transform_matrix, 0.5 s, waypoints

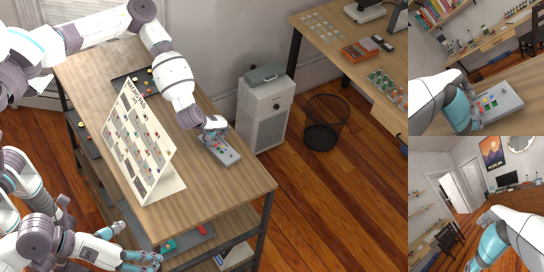R 653 -322 512, 41 70 -58, 88 -48 4, 119, tips 21 -14 152, 30 130 154, 6 130 155. L 648 457 40, 3 4 -100, -51 -86 -5, 10, tips 24 -37 133, 26 -80 135, 9 -54 92. Base. Camera 990 -926 1702, -18 63 -75, 95 30 2
right matrix: 0.253 0.876 0.410 0.653 0.526 -0.480 0.702 -0.322 0.812 0.038 -0.582 0.512; gripper: 0.119; thumb: 0.021 -0.014 0.152; index: 0.030 0.130 0.154; middle: 0.006 0.130 0.155
left matrix: 0.859 -0.512 0.033 0.648 -0.513 -0.858 0.042 0.457 0.007 -0.053 -0.999 0.040; gripper: 0.010; thumb: 0.024 -0.037 0.133; index: 0.026 -0.080 0.135; middle: 0.009 -0.054 0.092
base: 0.000 0.000 0.000

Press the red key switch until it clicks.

right matrix: 0.253 0.876 0.410 0.653 0.526 -0.480 0.702 -0.322 0.812 0.038 -0.583 0.511
left matrix: 0.858 -0.511 0.039 0.653 -0.513 -0.857 0.057 0.466 0.004 -0.069 -0.998 0.031; gripper: 0.009; thumb: 0.024 -0.036 0.133; index: 0.026 -0.079 0.136
